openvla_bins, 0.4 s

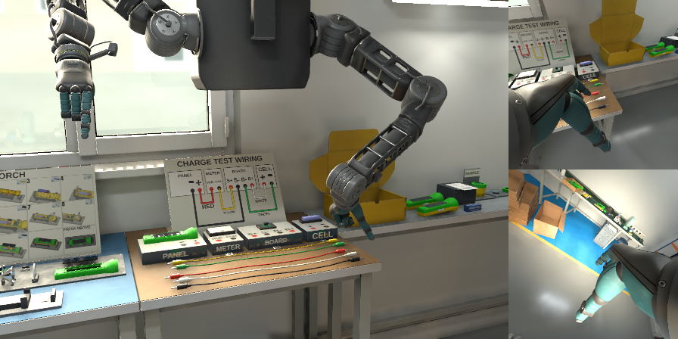R -330 -78 904, 2 98 19, 31 18 -93, 72, tips 15 -12 123, 15 106 124, 6 43 75, -10 40 66. L 284 164 1271, 46 82 34, 36 18 -92, 72, tips 15 12 123, 15 -106 124, 6 -43 75, -10 -40 66. Base. Camera 543, -2 -98 -19

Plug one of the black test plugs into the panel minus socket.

128 128 128 128 128 128 190 128 128 128 128 128 128 128 128 128 128 128 128 138 127 130 131 135 122 190 128 128 128 128 128 128 128 128 128 128 128 128 128 128 128
